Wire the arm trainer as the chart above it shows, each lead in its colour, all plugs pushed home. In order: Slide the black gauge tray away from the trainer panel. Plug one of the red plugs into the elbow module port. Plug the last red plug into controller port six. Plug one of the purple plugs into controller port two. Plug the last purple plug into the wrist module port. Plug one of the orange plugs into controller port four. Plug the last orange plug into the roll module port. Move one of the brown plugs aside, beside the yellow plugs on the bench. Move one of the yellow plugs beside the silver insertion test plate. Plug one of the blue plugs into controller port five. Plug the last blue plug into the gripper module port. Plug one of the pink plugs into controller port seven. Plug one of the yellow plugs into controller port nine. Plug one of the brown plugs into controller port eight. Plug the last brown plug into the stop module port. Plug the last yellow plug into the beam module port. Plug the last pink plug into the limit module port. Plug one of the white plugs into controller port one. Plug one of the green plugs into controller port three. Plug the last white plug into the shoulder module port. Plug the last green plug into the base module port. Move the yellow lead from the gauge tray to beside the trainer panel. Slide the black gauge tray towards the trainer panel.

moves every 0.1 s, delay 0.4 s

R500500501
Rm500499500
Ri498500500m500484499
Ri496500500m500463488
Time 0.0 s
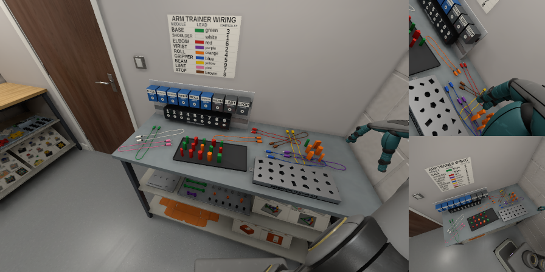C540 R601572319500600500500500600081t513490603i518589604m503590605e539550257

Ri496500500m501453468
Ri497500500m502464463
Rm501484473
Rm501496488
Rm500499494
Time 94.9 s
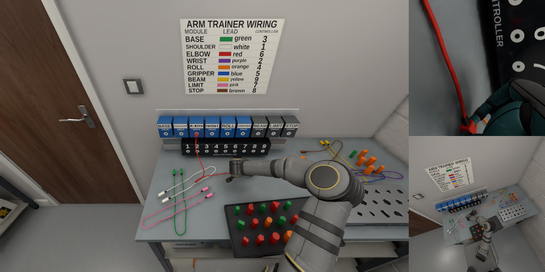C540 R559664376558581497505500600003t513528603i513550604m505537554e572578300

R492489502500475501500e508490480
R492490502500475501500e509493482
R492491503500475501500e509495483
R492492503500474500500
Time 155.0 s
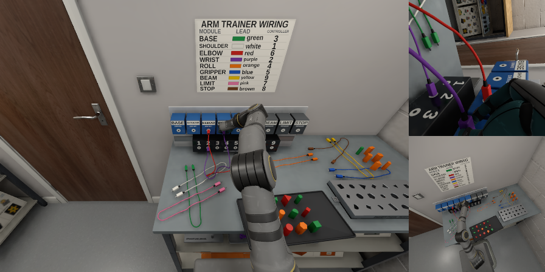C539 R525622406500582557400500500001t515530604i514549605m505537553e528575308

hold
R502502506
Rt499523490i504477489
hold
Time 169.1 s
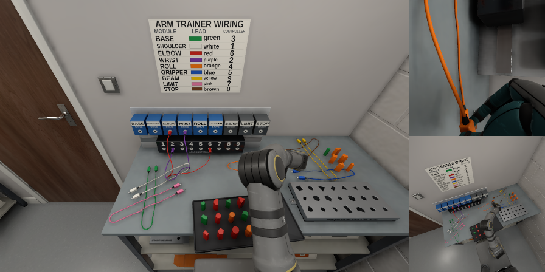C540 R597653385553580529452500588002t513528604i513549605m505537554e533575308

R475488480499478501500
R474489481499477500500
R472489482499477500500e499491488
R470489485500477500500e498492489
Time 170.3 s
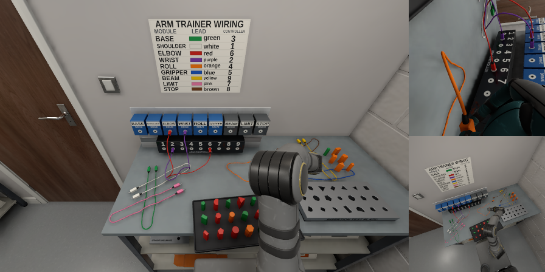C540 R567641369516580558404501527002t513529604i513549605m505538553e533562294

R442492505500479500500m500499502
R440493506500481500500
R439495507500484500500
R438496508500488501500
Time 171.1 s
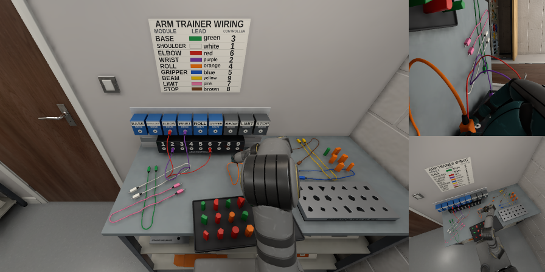C540 R531636372489580559402501481003t513528604i513549605m505537554e527561291

R446518528500505500500t501508498i501492497
R448522530500507500500t502510497i502490497m500501499
R450525531500509501500t502511497i502489496
R452528530501512501500t502513496i502488496
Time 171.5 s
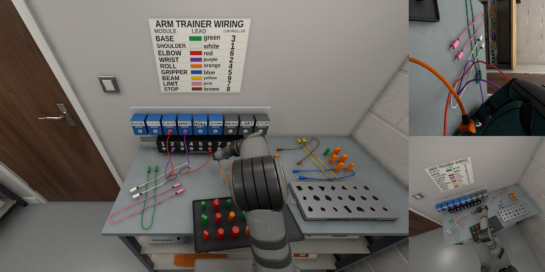C540 R511637377487580558403500478003t513528604i513549605m505537554e520563292

R457528529501514501500t502514496i502487495m500500499
R468523528501512500500
R480515527501509500500i502486495
R492507520
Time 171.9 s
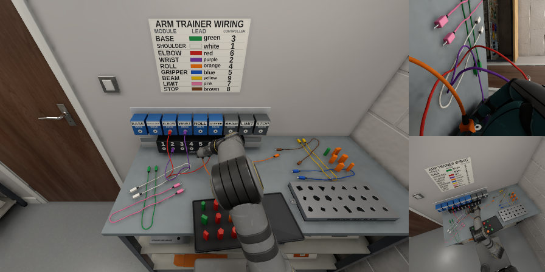C540 R494645387491581559401500485002t513528604i514549605m505538554e513571297

hold
hold
Rt502509497i502490497
Rt501506498i501494498
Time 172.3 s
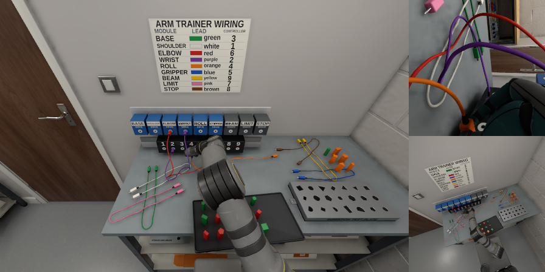C540 R484651395498580560400500497002t513529604i514549606m505538553e509577300

Rm500500501
Rt501506498
hold
hold
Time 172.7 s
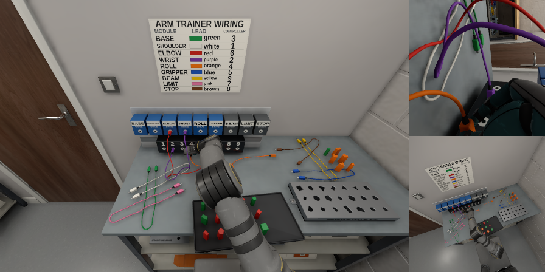C540 R484652398499580560400500499002t513529604i514549606m505538553e508579302

R502499501
hold
hold
R501500500
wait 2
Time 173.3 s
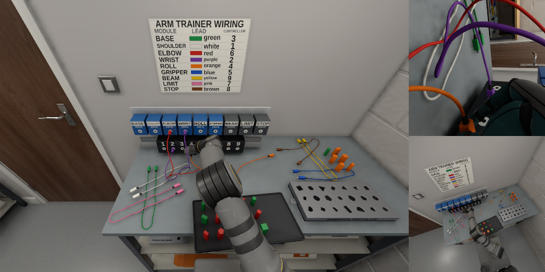C540 R484652398499580560400500499003t513528604i513549606m505538554e509579302

R501500502499500500500
R501500505498500500500
R501500507497500500500
R501499508497500500500
R501499507
R501500506
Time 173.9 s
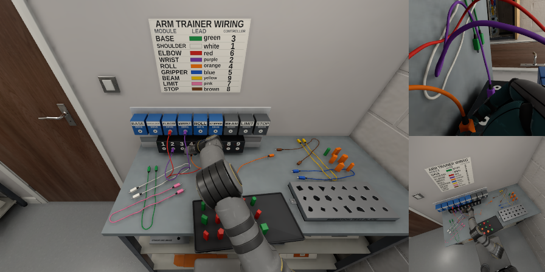C540 R484652398499580560400500499003t513528604i513549606m505538554e508579302

R500499506
R500500506
hold
Rt501508498i501492498m500500501
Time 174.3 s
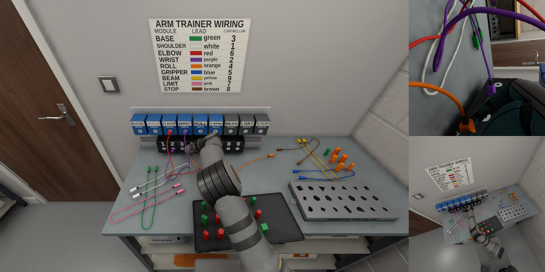C540 R484652400499582557400500499003t513528604i513549606m505538554e509582305

Rt500509497i501491497m500499500
R502499502t500510497i501490496m500500499
Rt500512497i502488496
Rt500513496i502487495
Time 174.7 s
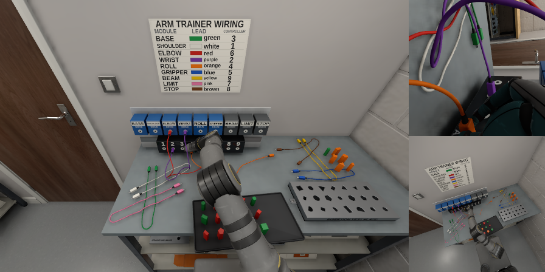C540 R484653402499582557400500498003t514528604i513549606m505538554e509583306

hold
hold
R500499502t502520492i504481491
R500499503t502523490i504478489
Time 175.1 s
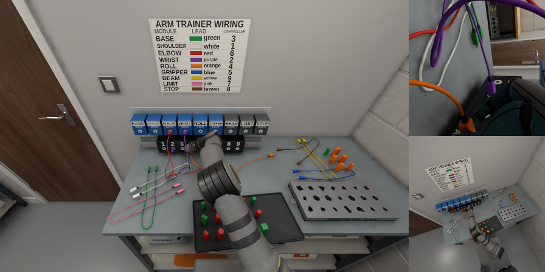C540 R484652402499582557400500498002t514528604i513549605m505538553e509583306

R500499504i505477489
R501500505
R502500507
R503501508
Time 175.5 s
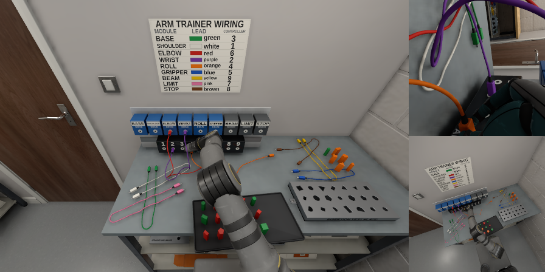C540 R484652402499582557400500498002t514529604i513548605m505538553e509583306

R503500509
R503501509
R503501510
Rt498522491
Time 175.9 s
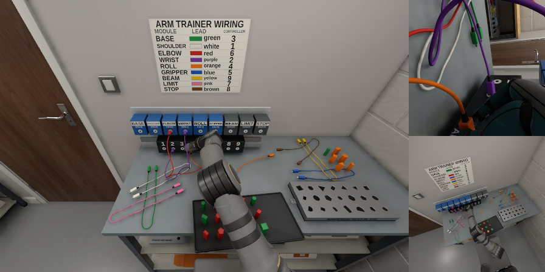C540 R484652403499582557400500498001t515529604i513548605m505538553e509584306

R504501510
R505501510t498522490
hold
R504501508
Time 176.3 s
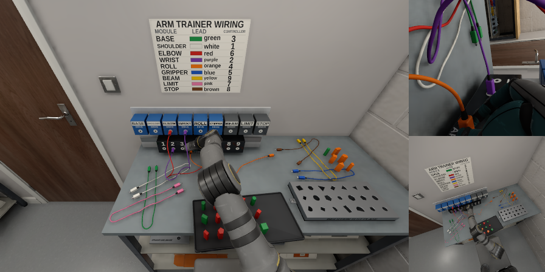C539 R484652404499582557400500498001t517530604i513549605m505538553e510585308

hold
hold
R505501507
R506500507
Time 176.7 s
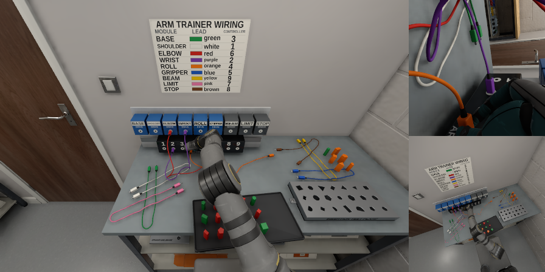C539 R484652405499582557400500498000t519530604i513549605m505538553e510586309

hold
R506501508
R506500508
R506500509
R505500509
hold
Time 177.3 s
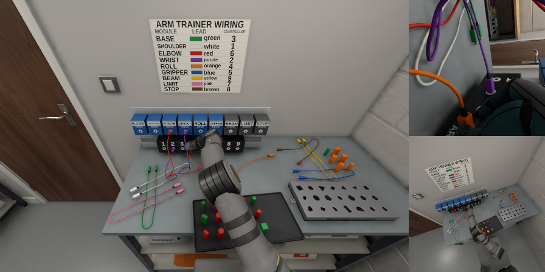C539 R484652405499582557400500498000t519531603i513549605m505538553e510585308

R503501506
hold
R504501506
hold
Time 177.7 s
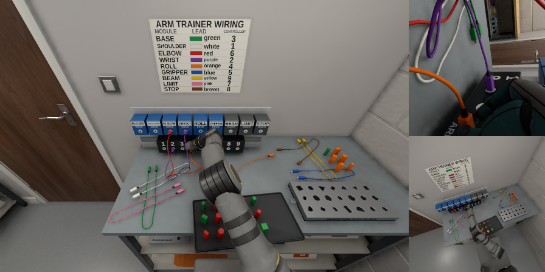C539 R484652405499582557400500498000t519531603i513550606m505538553e510586309

hold
R503500503
R502500500
R502500498
R502499498
R502499498
R502499499t500521491
R502499501
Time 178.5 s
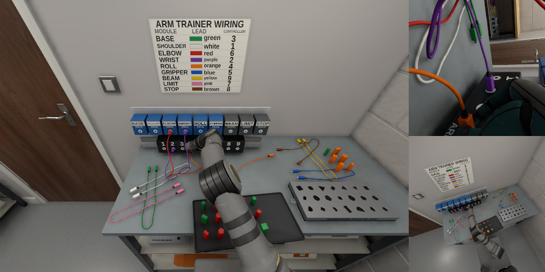C540 R484652405499582557400500498000t518531603i513550606m505538553e510585307

hold
R502499502
hold
hold
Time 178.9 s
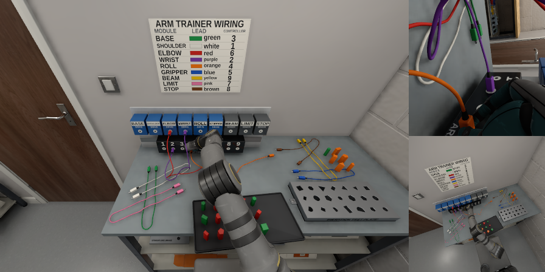C540 R484652404499582558400500498001t516531604i513550606m505538553e510584307

hold
Rt500511496i502487495
Rt499500500i500499500
Rt500499500i500501500
Rt500498500i500501500
Rt500498500i500501500
Rt500497500i500502500
R501500500t498494500i499506499m500499503
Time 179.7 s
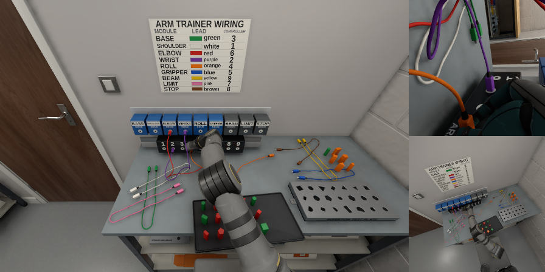C540 R484652404499582557400500498002t517530604i513551606m505538553e510585307

Rt497494500i500506498m500498504
Ri500504499m500499506
Rt497498500i500501500m500500503
Rm500501505
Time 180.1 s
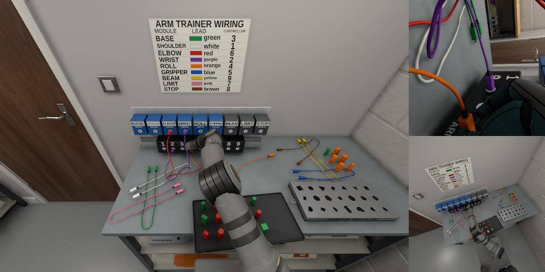C540 R484652405499582557400500499005t517528604i513553606m505538553e510585307

Rt499499500i500499500m500500502
Ri500499500m500500502
Rm500500502
hold
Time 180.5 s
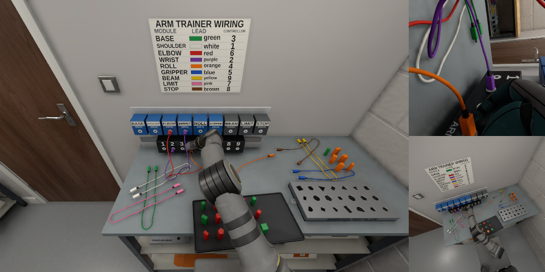C540 R484652405499582557400500499013t513522604i513559605m505536558e510585307

hold
R504489495
R508479488500499501500
R518468474500498502500
R529464460499498503500e509458468
R543467451499501503500
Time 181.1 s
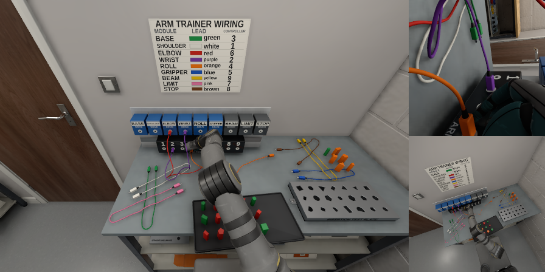C540 R485652404499582557400500499013t513521604i513558605m506536562e510584307

R555475450499506502500
R568487463499513501500
R577497479499520501500
R582506497499525500500
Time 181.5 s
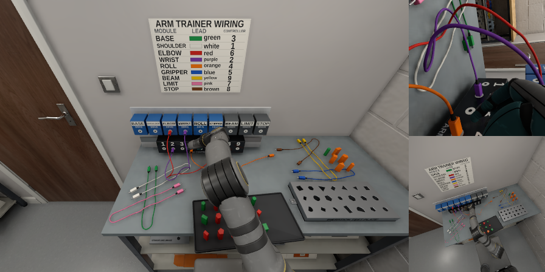C540 R490642396497582558400498497013t513521604i513558605m506536562e511576301

R584511510499528500500
R583515518499530499500e506508517
R582517523500531499500e503514523
R581518525500532498500e503519527
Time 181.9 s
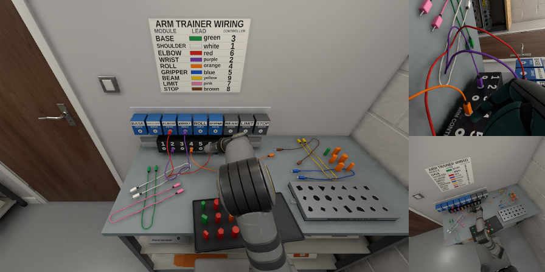C540 R512638385504582558401496512013t513521604i513558605m506536562e518563290

R581519526500532498500e505523530
R580520527500531498500e508527532
R580520527500531499500e511530534
R580521528500532499500
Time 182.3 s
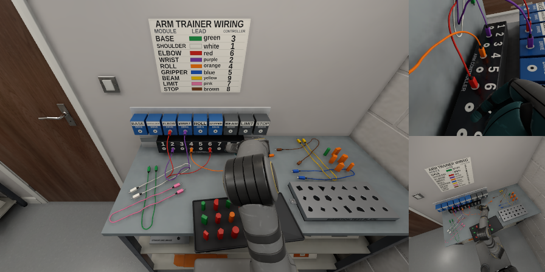C540 R542644391525582551412497548013t513521604i513558605m506536562e522566296

R579521527500532499500
R575521526500530498500
R568519524500527498500
R555515520500522499500
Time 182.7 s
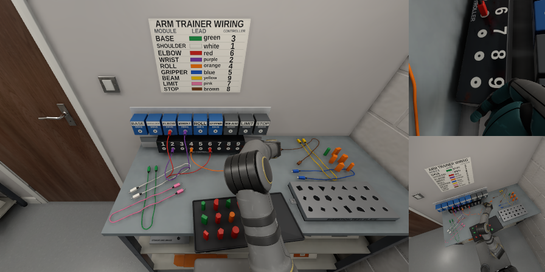C540 R569650399542582538434499575013t513521604i513558605m506536562e525576307

R540510515501516499500
R523506509501510499500
R511502505
hold
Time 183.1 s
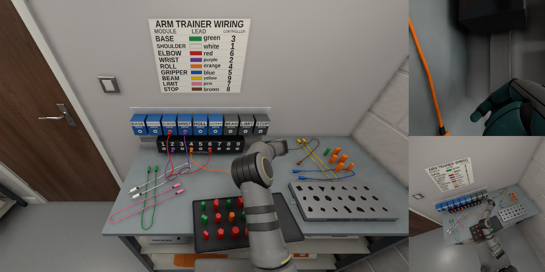C540 R593657405553582522461500592013t513521604i513558605m506536562e533588316

hold
hold
hold
hold
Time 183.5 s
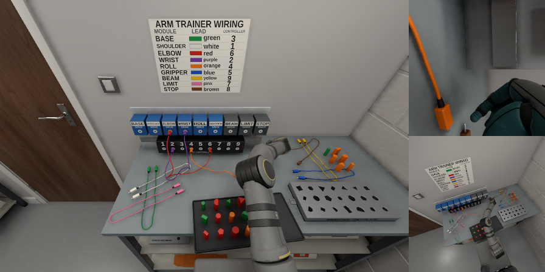C540 R599658408556581518469500595013t513521604i513558605m506536562e535592318

hold
R499500500
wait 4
R495503497500503500500
R490507495500505500500
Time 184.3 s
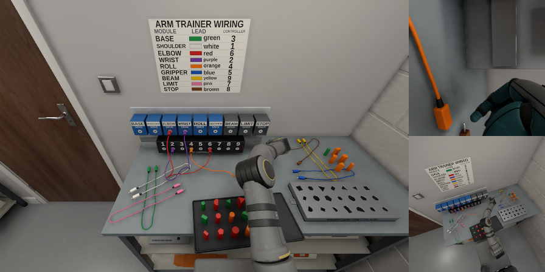C540 R598658408556581518469500595013t513521604i513558605m506536562e535592318

R486512494500507500500
R487515494500506500500
R491516496
R495514497500502500500
R498509499
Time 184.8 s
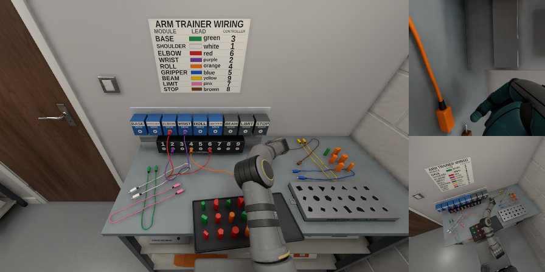C540 R597659407556581517471500596013t513521604i513558605m506536562e534592318

hold
R500501500
R500501500
Rt501504499i501495499m500500499
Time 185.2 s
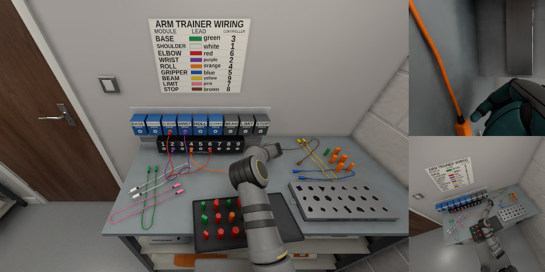C540 R593665405557581514477500597013t513521604i513558605m506536562e531593318

Rt501506499i501493499m500500497
Rt501510498i501490498
Rt501511498i501489497m500500497
Rt501509498i501491497m500500497
Rt501508498i501492498
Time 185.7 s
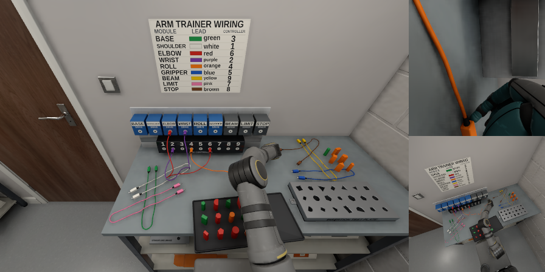C540 R593665405557581514477500597011t512523604i513556605m506536562e530593318

Rt501508498i501491498m500500497
hold
Rt501510497i501490497m500500497
Ri502490497
